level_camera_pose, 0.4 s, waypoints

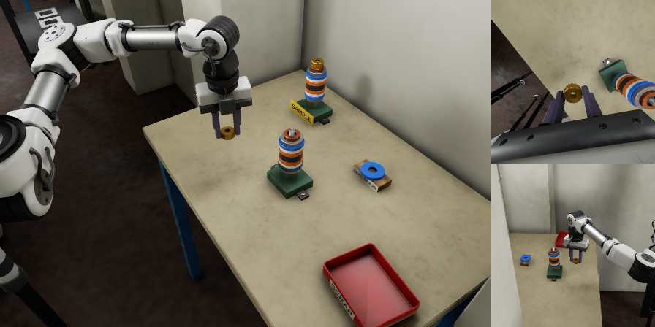R -65 553 687, 0 100 0, 97 0 22, 33. Base. Camera 716, -3 69 72, 100 4 0
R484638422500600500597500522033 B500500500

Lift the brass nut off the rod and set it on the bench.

R483662422500600500579500438000
